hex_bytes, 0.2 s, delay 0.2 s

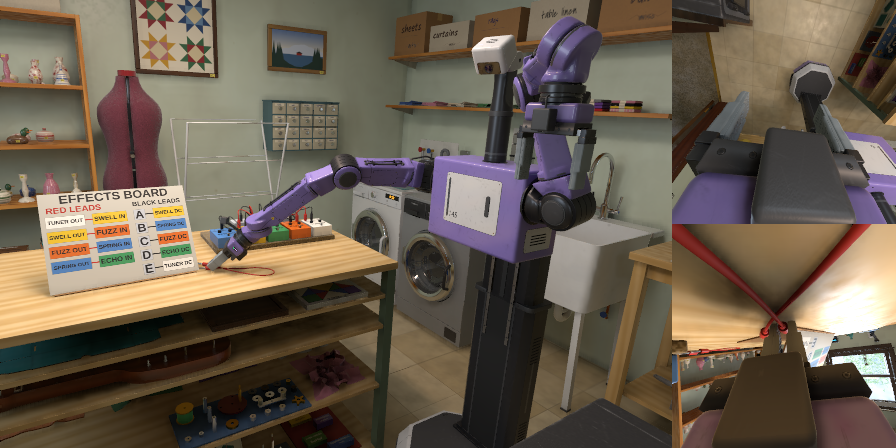R -395 535 1401, -74 67 -8, 11 0 -99, 12. L 369 110 760, 0 100 0, -51 0 86, 94. Base. Camera 1413, 1 26 97, 100 -3 0

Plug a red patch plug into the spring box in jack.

7D180C6C57E68107DFFFF800800800800800800000800800800
